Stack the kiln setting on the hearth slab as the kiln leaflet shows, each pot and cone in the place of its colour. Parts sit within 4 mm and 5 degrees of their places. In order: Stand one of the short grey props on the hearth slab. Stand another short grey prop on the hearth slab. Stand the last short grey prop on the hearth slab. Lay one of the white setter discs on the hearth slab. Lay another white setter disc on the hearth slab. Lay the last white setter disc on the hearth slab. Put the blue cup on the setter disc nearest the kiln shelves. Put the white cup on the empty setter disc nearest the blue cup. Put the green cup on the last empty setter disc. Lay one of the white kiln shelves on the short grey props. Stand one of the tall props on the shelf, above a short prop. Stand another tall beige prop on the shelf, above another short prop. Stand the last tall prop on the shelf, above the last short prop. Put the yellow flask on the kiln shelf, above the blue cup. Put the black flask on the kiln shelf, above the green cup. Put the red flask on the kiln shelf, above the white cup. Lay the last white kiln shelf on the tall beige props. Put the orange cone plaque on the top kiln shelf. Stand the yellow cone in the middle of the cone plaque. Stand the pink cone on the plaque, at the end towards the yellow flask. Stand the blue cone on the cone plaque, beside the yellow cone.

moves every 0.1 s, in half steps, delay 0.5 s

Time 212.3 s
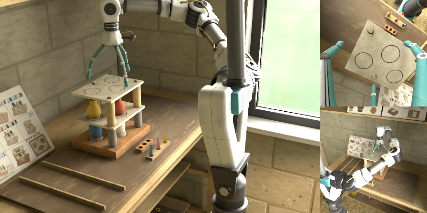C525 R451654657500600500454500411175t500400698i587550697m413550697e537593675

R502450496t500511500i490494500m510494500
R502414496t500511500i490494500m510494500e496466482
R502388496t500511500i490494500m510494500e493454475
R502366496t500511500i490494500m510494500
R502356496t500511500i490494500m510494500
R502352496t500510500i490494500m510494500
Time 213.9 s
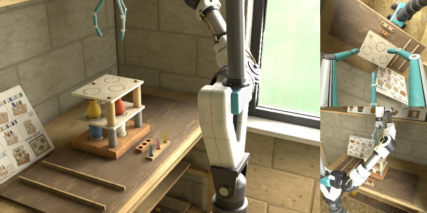C525 R457607652498600501454500411092t500447700i545526700m455526700e540569661

R582606444500500504500t500505499i495497499m505497499
R565618456500500504500t500514496i483490495m517490495
R548630466500500504500t500504499i496498499m504498499
R529638476500498504500t500511498i488493497m512493497
R516642486t500495502i508505503m492505503
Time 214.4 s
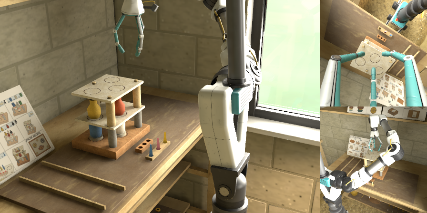C525 R475625641494600504453501411054t500466700i529516700m472516700e559576671

R509642491500498502500
R505644493e499554524
R504644496e494550521
R502644496e490548519
R502644498e486550518
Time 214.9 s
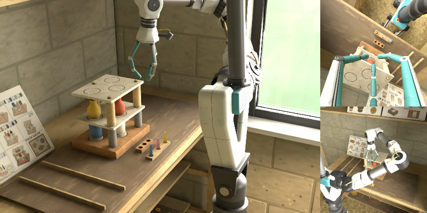C525 R484651635491599505454500411028t500478698i517509697m484509697e565586678

R502644498
R502642498
R502634498
R502612496
R502586496e487554514
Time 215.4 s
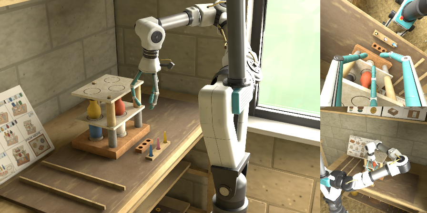C525 R484680635490599505454500411045t500471699i525515700m475515700e563596682

R502552496e493542509
Re503530508
hold
hold
hold
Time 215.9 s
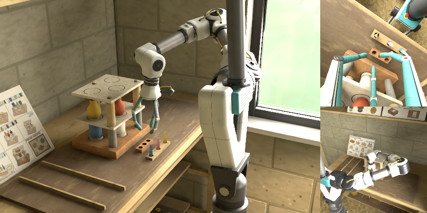C525 R484705635490599505454500411046t500471699i525515700m475515700e557605684

R500498498
hold
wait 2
R500518496
R500538496502502500500
R502548496
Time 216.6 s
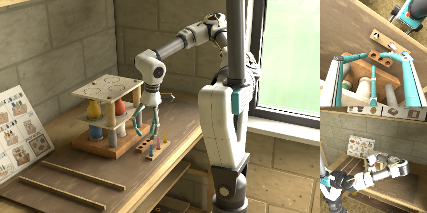C525 R484708635490599505454500411046t500471699i525515700m475515700e556608685

R500544496t500502500i498498500m503498500
R502528496t500505500i496497500m504497500
R502516498i496497500m504497500
Rt500505500i495498500m504498500
Rt500505500i495498500m505498500
Ri499500500m505498500
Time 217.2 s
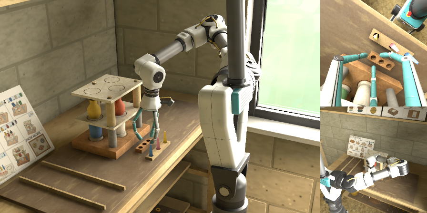C525 R484715635490599505454500411045t500471699i525514700m475514700e554611685

Rt500503499i495497498m505498498
Rt500507497i488493496m511494496
R500498496t500509497i486492495m512493495
Ri487493496
hold
hold
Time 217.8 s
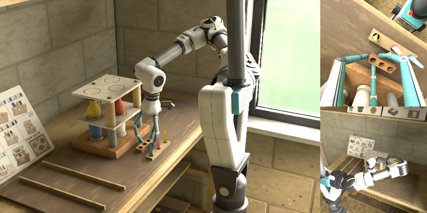C525 R484717635490599506454500411033t500478700i521512700m480511700e553612685

Ri487494496
hold
R500496496
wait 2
R502474498
R502448498m512495496
R500414498e534466500
R500388498
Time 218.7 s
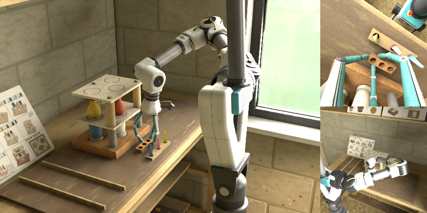C525 R484717635490599506454500411030t500479699i520511699m481510699e553612685

R498368498i486493496m513494496
R496356498t500509497i484493495m515493495
R494352499t500511497i482492494m517492495e533452490
R492350501i481491494m518491494
R490350501
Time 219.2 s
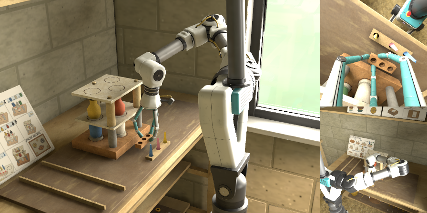C525 R484706635490599506453500411030t500480699i520511699m481511699e556608685

R486350504
R481352506
R471356511e498452480
R450370522e481454478
R430394534e465460478
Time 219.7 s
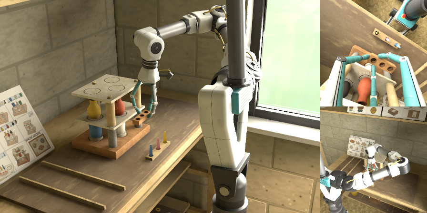C525 R483678635490599506453500411029t500480698i519511699m481511699e561598683

R409440545e448478482
R399484552500500500500e440494487
R409510547
R426518539
R454512521
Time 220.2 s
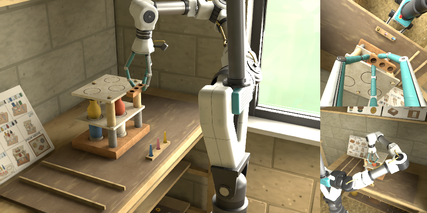C525 R475651639490599505454500411029t500480698i519511699m481511699e559588678

Ri481492494m519492494
hold
hold
hold
hold
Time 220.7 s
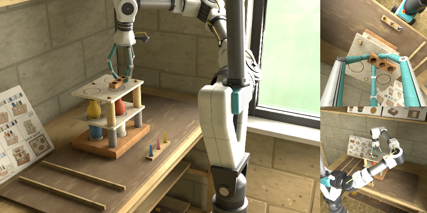C525 R459651648491599505453500411029t500480698i519511699m481511699e548588676

R502496498
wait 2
R502508502496500502500
R502518504494500503500
R503524506492500503500
R502520504494500501500
R502512500t500509497i480492493
R502506496
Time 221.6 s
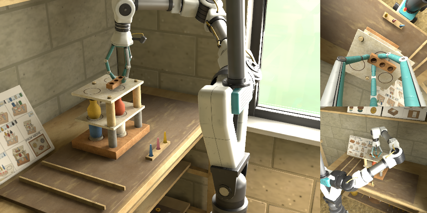C525 R458651649490599505454500411029t500481698i519511699m481511699e548588676

hold
hold
Rt500508498m520492493
hold
Rt500504499i490496497m510496497
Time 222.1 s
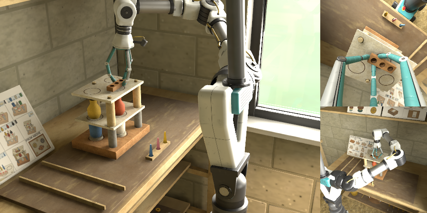C525 R458655650489599501454496412029t500481698i519511699m481511699e549591678

Rt500501500i499500500m500500501
Rt500499500i501501500m499500500
Rt500498500i501501500m499501500
Rt500498500i501501500m499501499
Rt500497500i502501500m498501500
Rt500495501i504502500m496502500
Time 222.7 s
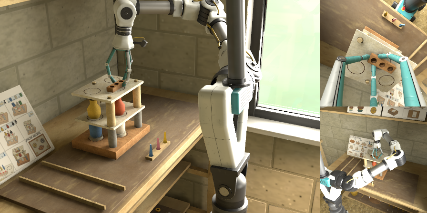C525 R458656649489599501454496412031t500480698i520512699m480511700e549591678

Rt500494501
hold
Rt500497500m499501500
hold
Rt500499500
hold
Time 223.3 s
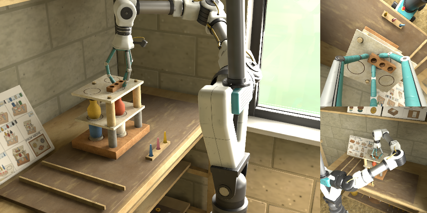C525 R458656649489599501454496412042t500474699i524514700m476514700e549591678

hold
R502476498t500505500i495497500m505497500
R505454495500498500500t500510500i490494500m510494500
R523434489500484500500t500507500i495497500m505497500
R546436481500466498500t500504499i494496498m506496498
R570466476502450496500t500501500i498499500m502499500
R583504470502440496500i498499500m502499500e557520520
R587540468501436494500t500506499i493496498m507496498
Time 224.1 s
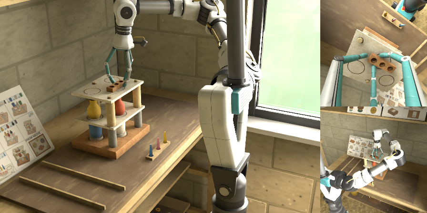C525 R458653649489599501454496411035t500476699i520512700m480512700e549590678

R587560468501434494500t500501500i499500500m501500500
R583572468501434494500t500501500i498499500m502499500
R579578469501432494500t500505499i494496499m506496499
R577580471502432496500t500500501i500499500m500499500
R573582471504432496500t500499501i504502501m496502501
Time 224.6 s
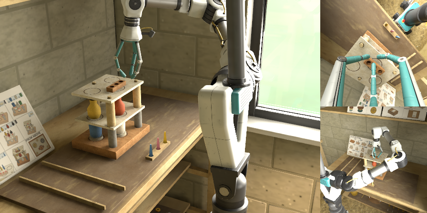C525 R470649645491600499483497402022t500481699i514508699m486508699e557591680

R571586472504434496500e542548515
R565590474504434496500e536546512
R559594475504434496500e533540510
R554598478504434496500
R548602480506434497500
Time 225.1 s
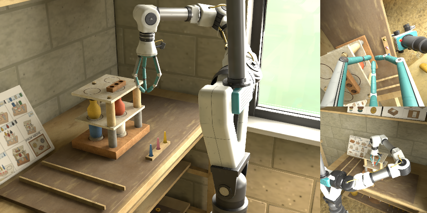C525 R486664640495600497529499404017t500483699i512507698m488506698e567601684

R538602483504436498500
R527594487504452500500
R517578492502472500500
R507550493
R504524496500496500500
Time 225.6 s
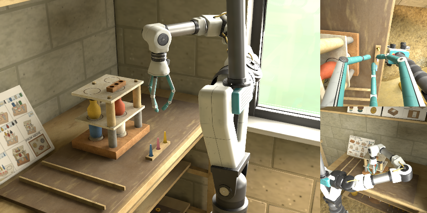C525 R498683636499600499568500426022t500483699i515508699m485508699e572609686

hold
hold
R502498498
hold
hold
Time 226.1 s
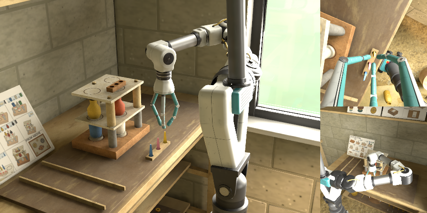C525 R502698634500600500582500442022t500483699i515508699m485508699e572614687

R502508496500486500500
R502518496500474500500
R501530494502470500500
R502540496502478500500e496510500
R502554496502486500500e492514503
R502564496500494500500e496520502
R502558498e494520501
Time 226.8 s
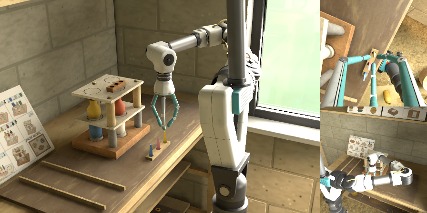C525 R502699634500600500584500445022t500483699i515508699m485508699e572615687

R502546498t500503500i498499500m502499500
R500528498t500505500i496498500m504498500
Rt500505500
Rt500505500i496498500m504498500
Rt500505500i496498500m504498500
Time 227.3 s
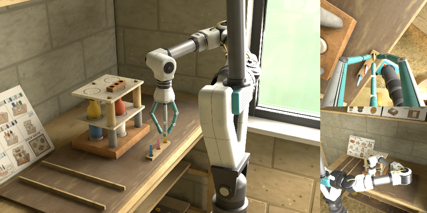C525 R502708634500600500590500456022t500483699i515508699m485508699e569618688

Rt500505500i496498500m504498500
Rt500505500i496498500m504498500
Rt500505500i496498500m504498500
Rt500503498i496497498m504497498
Rt500506497i491494496m509494496
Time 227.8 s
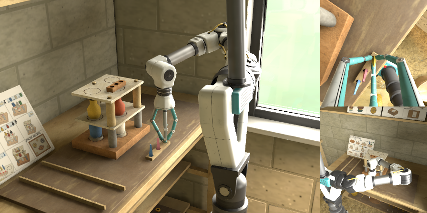C525 R502713634500600500590500456010t500490699i510506699m490506699e568619688

hold
Ri492496497m508496497
hold
hold
R502478496
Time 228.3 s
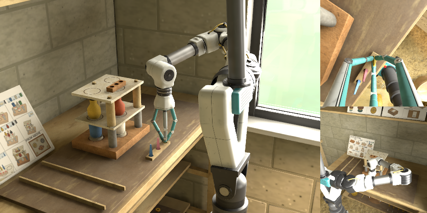C525 R502713634500600500590500456004t500493699i508505700m492505700e568619688

R502454496
R500420496
R496394498
R490374499e517464494
R484364500e511454493
R478360501e501448490
R470360502
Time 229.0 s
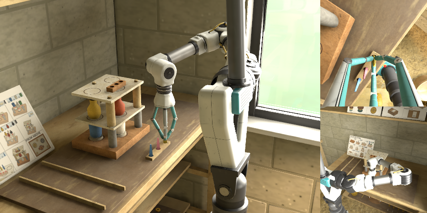C525 R502708634500600500590500456003t500494699i507504699m493504699e570617688

R458362503500502498500
R448366504
R434374508
R423382509e447446480
R411392510e437446475
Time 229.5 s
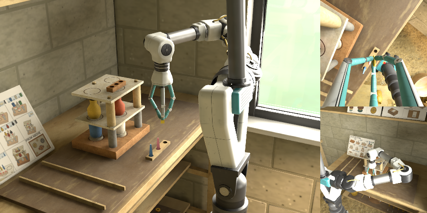C525 R498683635500600500590500456003t500494699i507504699m493504699e570608686

R399402514e430448472
R389414515e420454467
R383422516502502502500
R381434516
R385446515
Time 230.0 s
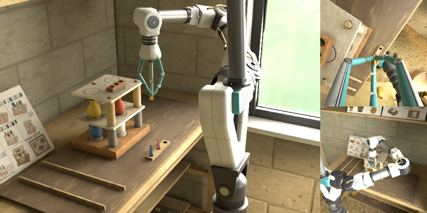C525 R485658637501600500589499455003t500494699i507504699m493504699e560597682

R407474511
R432498508
R462510504
hold
hold
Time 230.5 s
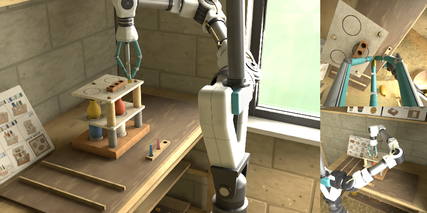C525 R463644640501600500589499455003t500494699i507504699m493504699e542588675

hold
Rt500505498m508495496
hold
hold
R500508498498502498500
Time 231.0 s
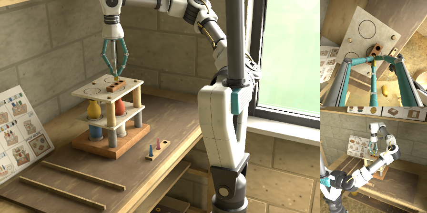C525 R454644642500600500589500455003t500494699i507504699m493504699e535588672

R498516498498502496500
R498524500497502494500
R498522498
R500520498
R502518496
R502518498
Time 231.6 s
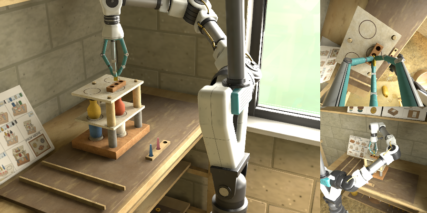C525 R454644642500600500589500454003t500494699i507504699m493504699e535589672

R502518498
hold
R502506496
hold
hold
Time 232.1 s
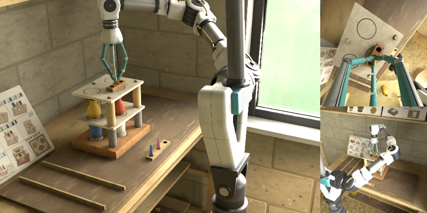C525 R453649642503600499589497454003t500494699i507504699m493504699e534591673

hold
Rt500503499i496498498m504498498
Rt500501500i500500501m500500501
Rt500499500i501501500m499500500
Rt500498500i501501500m499501500
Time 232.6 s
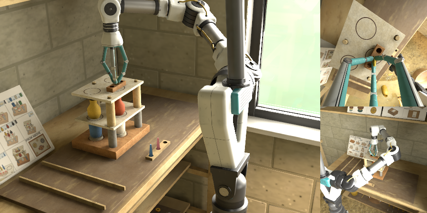C525 R453651642503600499589497454003t500494699i507504699m493504699e534592673

Rt500497499i502501499m498501499
Rt500497500i502501500m498501500
Rt500495500i503502500m497502500
Rm498501500
Ri502501500
hold
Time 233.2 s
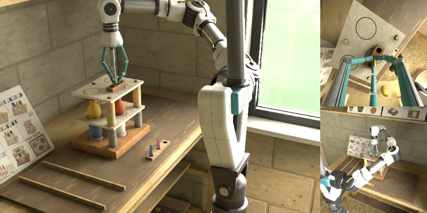C525 R453651642503600499589497454007t500491699i509505699m491505699e534592673

hold
R500478498t500496501i503501500m497502501e502488496
R502454496
R505422493500492500500i502501500
R517406488502480498500
R539422475502458498500
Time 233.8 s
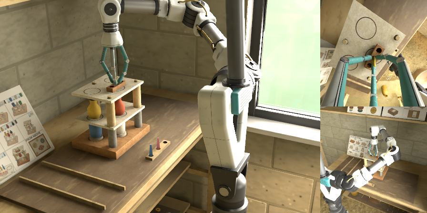C525 R453652642503600499589497454015t500486699i512507699m488507699e534592673

R564456462502438496500
R579508454502424496500
R581546454502418496500e542526529
R577574455504416496500
R573586455504416496500
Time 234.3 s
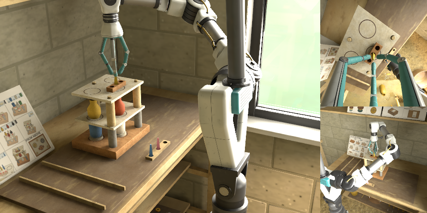C525 R455639641503600500592497462022t500483700i515508699m485509700e535586671

R572592457504416498500
R568596460504416498500
R566598460502416498500
R564600460504416498500e521548524
R562600463504416498500e521546522
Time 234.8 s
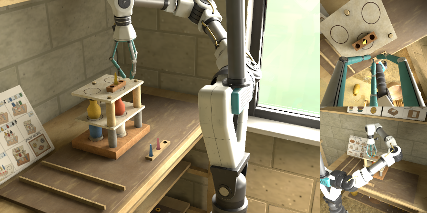C525 R470647633505600504599495515022t500483700i515508699m485509700e542590675

R560602465504416498500e520544520
R558604465504416498500
R555608467504416500500
R547608472504416502500
R541606475504422502500
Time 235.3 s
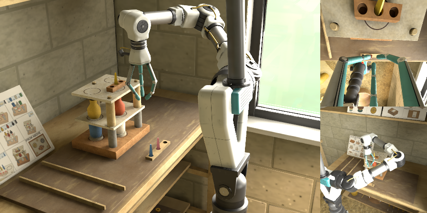C525 R483666626502600509575492566022t500483700i515508699m485509700e546599680

R530594482502440502500e512546513
R519576488500464500500
R509546493500482500500
hold
R502506496
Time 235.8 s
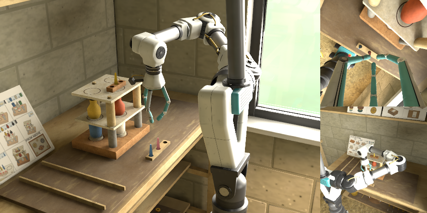C525 R493688621496599512527489596022t500483700i515508699m485509700e547609683

hold
hold
hold
hold
R502508498500488500500
